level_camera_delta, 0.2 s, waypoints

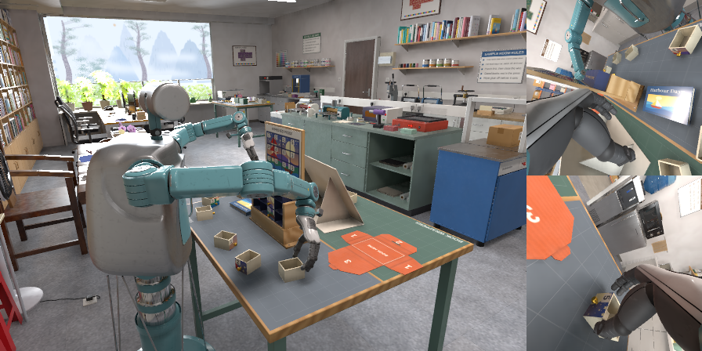R 105 578 917, -40 90 -15, 33 0 -94, 65, tips 16 7 125, 21 88 126, 4 86 126. L -52 415 1544, 34 94 6, -16 0 99, 68, tips 15 -5 124, 21 -88 125, 4 -88 125. Base. Camera 628, -1 30 95, 100 3 0

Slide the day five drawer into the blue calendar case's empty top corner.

R490521497500500500501t500499500i500502500m500500500 L500500500500500500501t500501500i500500500m500500500 B500500500
